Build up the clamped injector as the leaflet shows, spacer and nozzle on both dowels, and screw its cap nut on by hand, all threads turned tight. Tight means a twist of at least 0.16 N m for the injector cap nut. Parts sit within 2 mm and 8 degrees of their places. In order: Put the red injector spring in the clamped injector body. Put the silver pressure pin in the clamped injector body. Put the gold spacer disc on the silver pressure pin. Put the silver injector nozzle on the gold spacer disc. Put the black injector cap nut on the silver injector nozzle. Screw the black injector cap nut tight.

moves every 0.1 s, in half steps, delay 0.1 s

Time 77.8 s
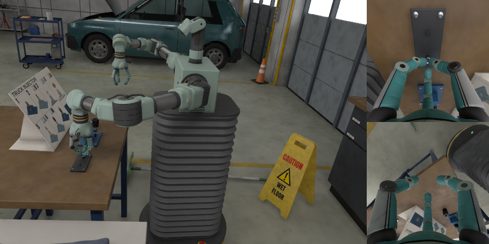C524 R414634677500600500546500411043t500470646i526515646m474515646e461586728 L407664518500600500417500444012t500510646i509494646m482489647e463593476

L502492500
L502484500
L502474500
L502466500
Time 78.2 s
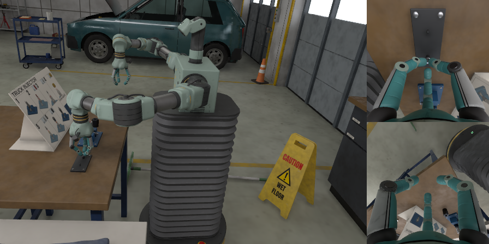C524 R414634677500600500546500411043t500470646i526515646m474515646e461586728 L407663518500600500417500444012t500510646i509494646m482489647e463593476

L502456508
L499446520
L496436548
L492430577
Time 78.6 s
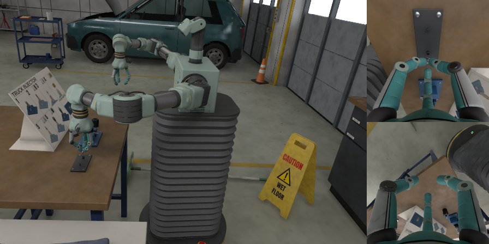C524 R414634677500600500546500411043t500470646i526515646m474515646e461586728 L407657519500600500417500444012t500510646i509494646m482489647e463590476

L489426603
L488428619502500500500
L486430625506500500500
L486432625508500498500
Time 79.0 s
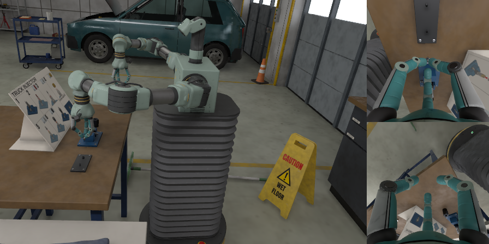C524 R414634677500600500546500411043t500470646i526515646m474515646e461586728 L405647532500600500417500444012t500510646i509494646m482489647e457584484

L486434623512500497500
L488440617514500497500
L489454601514500497500
L492472581512500497500
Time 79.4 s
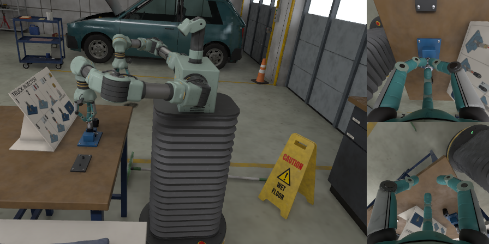C524 R414634678500600500546500411043t500470646i526515646m474515646e461586728 L403638549501600504417503444012t500510646i509494646m482489647e449579495

L497490552
L499502528
L503504512504500500500
hold
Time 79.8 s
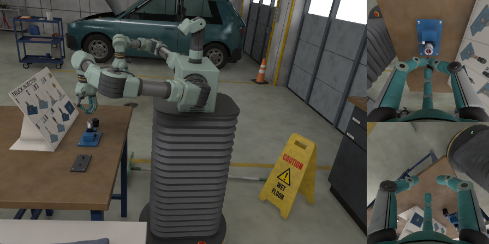C524 R414635678500600500546500411043t500470646i526515646m474515646e461586728 L402634562502600509418507444012t500510646i509494646m482489647e445579502

L502500500
hold
L502498498
hold
hold
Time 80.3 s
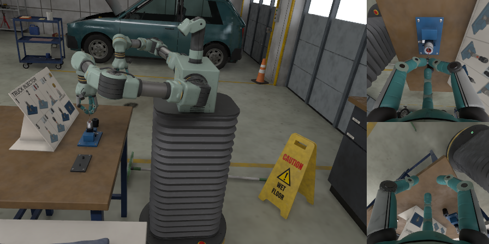C524 R414634678500600500546500411043t500470646i526515646m474515646e461586728 L402635563503599511418508444012t500510646i509494646m482489647e445580502

hold
hold
L504498496
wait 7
L504498498496500500500
L502500500490500501500
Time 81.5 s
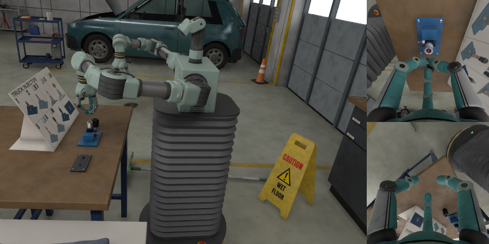C524 R414634678500600500546500411043t500470646i526515646m474515646e461586728 L402635562503599511418508444012t500510646i509494646m482489647e445580501

L502504502484500499500
L502508502482500499500
L502510502482500499500
L502512500
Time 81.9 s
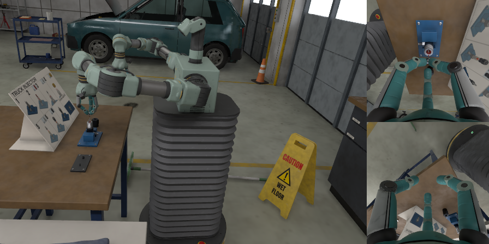C524 R414634678500600500546500411043t500470646i526515646m474515646e461586728 L402636563503600504418505444012t500510646i509494646m482489647e444578505

L502512500492500500500
L502512498
L502512498
L502512498
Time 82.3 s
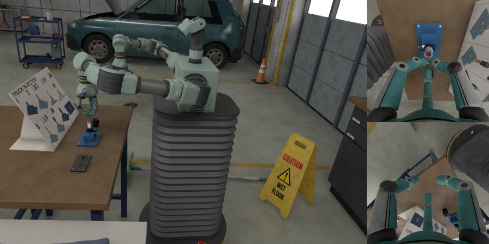C524 R414634678500600500546500411043t500470646i526515646m474515646e461586728 L402638563503600498418502443012t500510646i509494646m482489647e443578507

L504512498
L504512498
L504512498
L502510498
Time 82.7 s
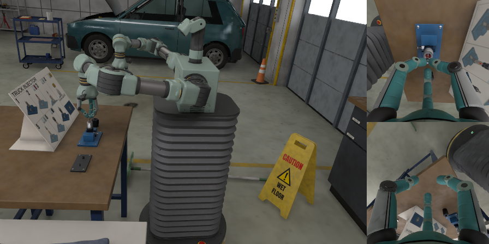C524 R414634678500600500546500411043t500470646i526515646m474515646e461586728 L402640562503600498418501443012t500510646i509494646m482489647e442579507

L502508498
L502506498
L504506498
L504504500
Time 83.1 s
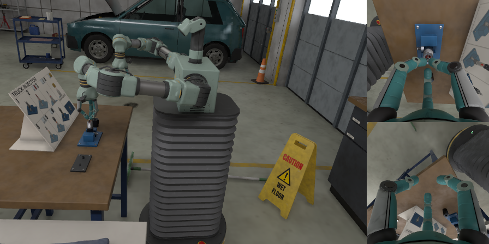C524 R414634678500600500546500411043t500470646i526515646m474515646e461586728 L402642562503600498418502443012t500510646i509494646m482489647e442580507

L504504498
L502504498
L502506498
L502506498
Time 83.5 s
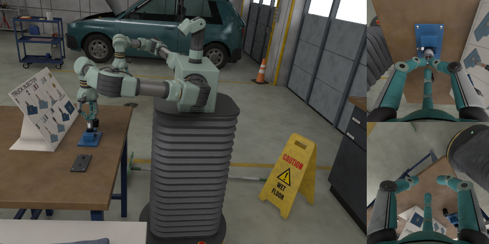C524 R414634678500600500546500411043t500470646i526515646m474515646e461586728 L402643562503600498418502443012t500510646i509494646m482489647e442581507

hold
hold
hold
hold
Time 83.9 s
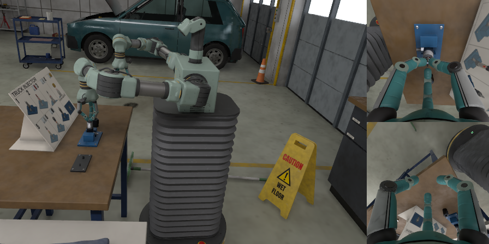C524 R414634678500600500546500411043t500470646i526515646m474515646e461586728 L402644562503600498418502443012t500510646i509494646m482489647e442581507

Lt500500501i500501501
L502494498t500500501i500500501
L502488498t500501500i501500500m499499500
L504480498t500502499i501499499m498499500
L508466492t500504499i503499499m496498500
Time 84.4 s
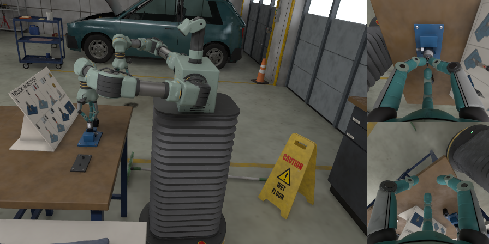C524 R414634678500600500546500411043t500470646i526515646m474515646e461586728 L402644562503600498418502443013t500511647i510494647m482489647e442581507

L515452481t500507500i506497500m495497500
L532438456t500512500i510495500m493496500
L551434431m497498500
L567434408m501501499
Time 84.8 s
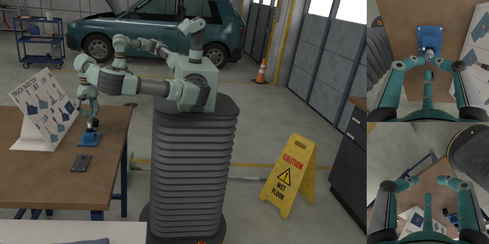C524 R414635678500600500546500411043t500470646i526515646m474515646e461586728 L402639561503600498418501443023t500516646i514492646m478487647e444577505

L577440394i503498501m503502500
L582444388m503502500
L584448386502500502500
L584448386
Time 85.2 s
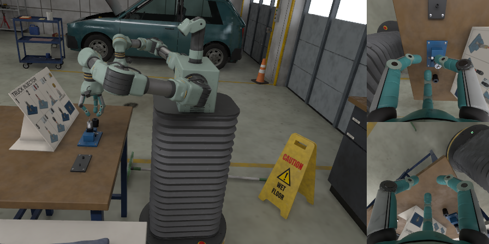C524 R414634677500600500546500411043t500470646i526515646m474515646e461586728 L413628545503600498418501443034t500524646i521488647m477487647e454572490

L584450386502500504500
L579452392
L573458402
L556466423
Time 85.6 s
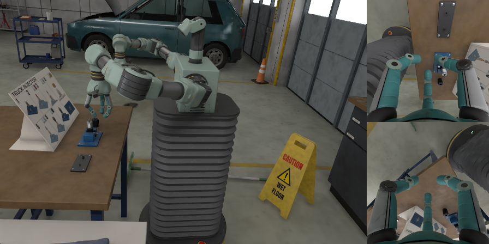C524 R414634677500600500546500411043t500470646i526515646m474515646e461586728 L425621528500600500418500443033t500524646i521488647m478487647e471569475

L541476446500500500500
L524484469
L513492485
hold
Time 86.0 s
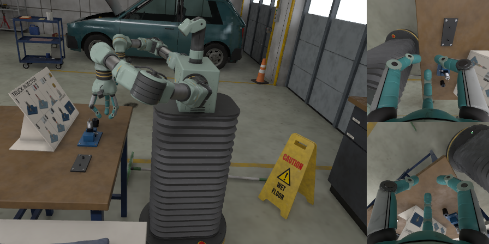C524 R414634677500600500546500411043t500470646i526515646m474515646e461586728 L433617518500600500418500443033t500524646i521488647m478487647e481568468

hold
hold
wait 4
B500498503
B499492511
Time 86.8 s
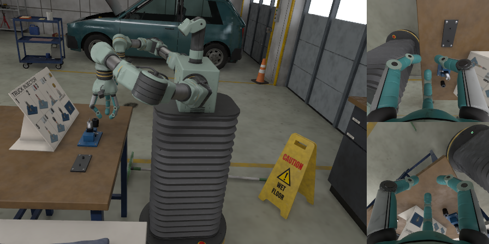C524 R414634677500600500546500411043t500470646i526515646m474515646e461586728 L433616517500600500418500443033t500524646i521488647m478487647e482568468

B497484524
L502496506 B496475537
B496467548
B495460558
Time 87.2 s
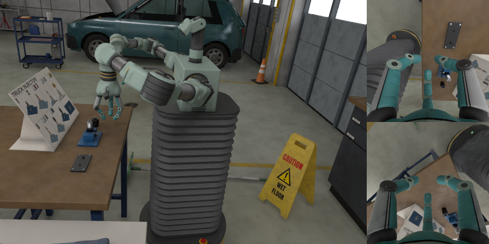C524 R410634675500600501551500414043t500470646i526515646m474515646e453586730 L437617516500600500420500439033t500524646i521488647m478487647e490568471

B495454566
B495450573
B495447578
B495445581
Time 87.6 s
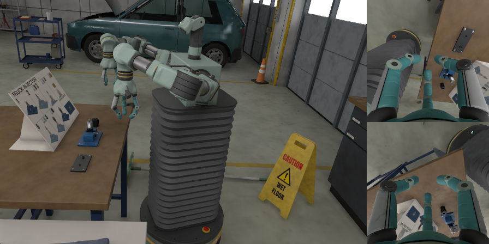C524 R396634672500600500567500426043t500470646i526515646m474515646e429586733 L454616521500600500434500425033t500524646i521488647m478487647e513568485

B495445580
B495447578
B494450574
B495454568
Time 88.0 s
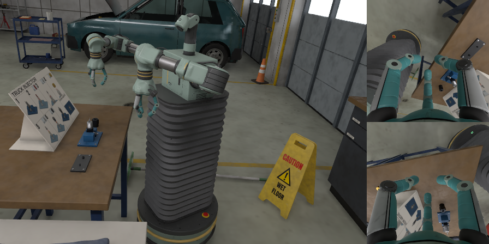C524 R382634664500600500580500441043t500470646i526515646m474515646e399586729 L470616528500600500451500413033t500524646i521488647m478487647e538568507

B495459559
B496466549
B496474539
B498483526
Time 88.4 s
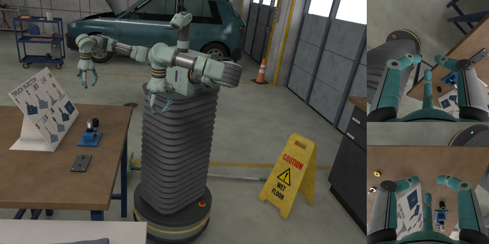C524 R371635654500600500590500457043t500470646i526515646m474515646e377586722 L482616537500600500468500405033t500524646i521488647m478487647e553568528

B499491513
hold
hold
hold
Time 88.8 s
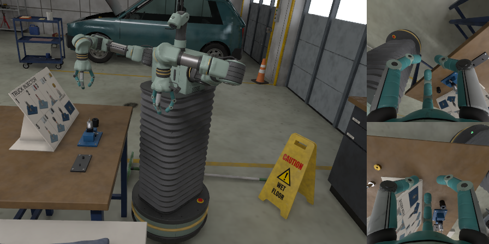C524 R368634650500600500593500463043t500470646i526515646m474515646e371586719 L487616541500600500474500403033t500524646i521488647m478487647e556568535

hold
hold
hold
hold
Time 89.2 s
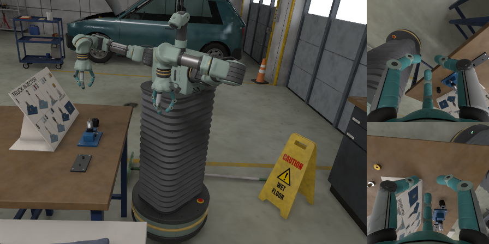C524 R368634650500600500593500463043t500470646i526515646m474515646e371586719 L487616540500600500474500403033t500524646i521488647m478487647e556568534

hold
R484504509500496500500
R465514518500492500500
R433528527500488500500
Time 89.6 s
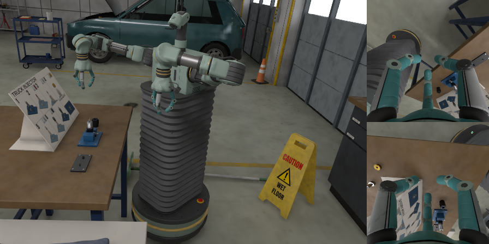C524 R368634650500600500593500463043t500470646i526515646m474515646e371586720 L487616540500600500474500403033t500524646i521488647m478487647e556568534

R408540535500484500500
R390548536500480500500
R379554532500476502500
R375554520500474502500
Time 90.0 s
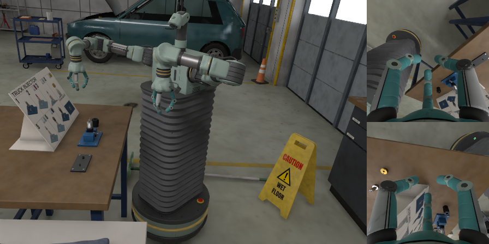C524 R356640654501600500595499470043t500470646i526515646m474515646e372588722 L487616541500600500474500403033t500524646i521488647m478487647e556568534

R372556507498470502500
R375556484498468500500
R380556466496468500500
R389556448496472500500
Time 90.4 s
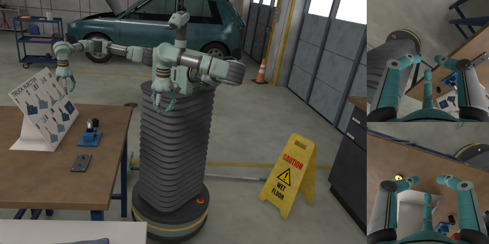C524 R336649656501600500599499485043t500470646i526515646m474515646e370591718 L487616541500600500474500403033t500524646i521488647m478487647e556568534

R399556441496476500500
R419552446496480500500
R442546457496482500500
R467534472
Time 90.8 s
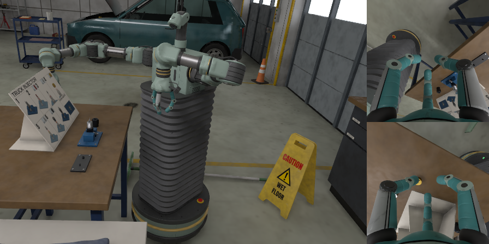C524 R319658648503600498600497499043t500470646i526514646m474515646e367594701 L487616540500600500474500403033t500524646i521488647m478487647e556568534

R483522485
hold
R500504498
hold
